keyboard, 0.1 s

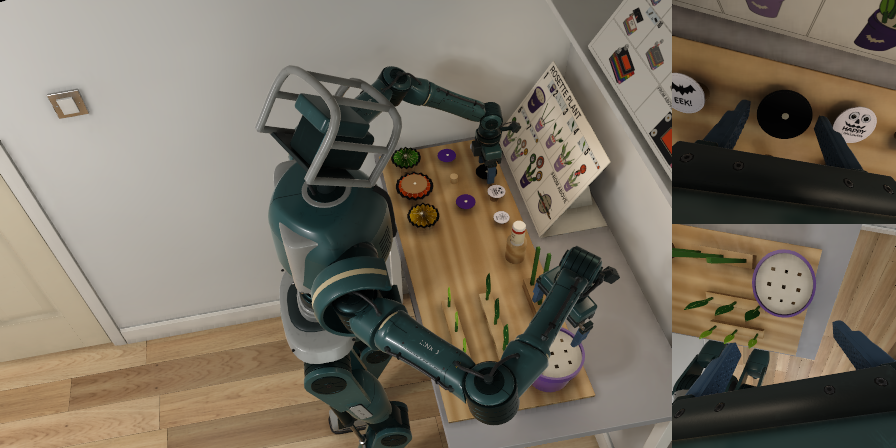R 322 1308 807, -6 99 9, 50 11 -86, 110. L 284 1568 1494, 0 100 0, 14 0 -99, 77. Base. Camera 1609, -8 76 64, 99 10 0

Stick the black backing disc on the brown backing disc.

L> x17
